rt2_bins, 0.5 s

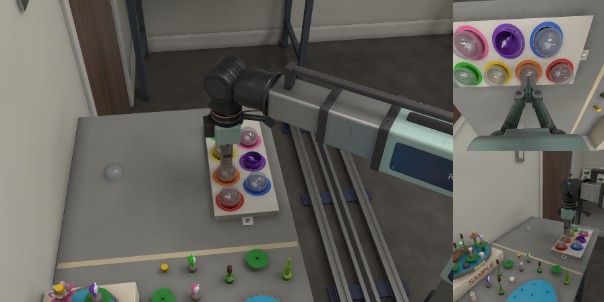R 177 -609 65, 0 0 -100, 65 76 0, 0. Base. Camera 720 -101 861, -51 -48 -72, -68 73 0

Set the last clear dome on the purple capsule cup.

0 166 81 137 128 128 128 149 128 128 128
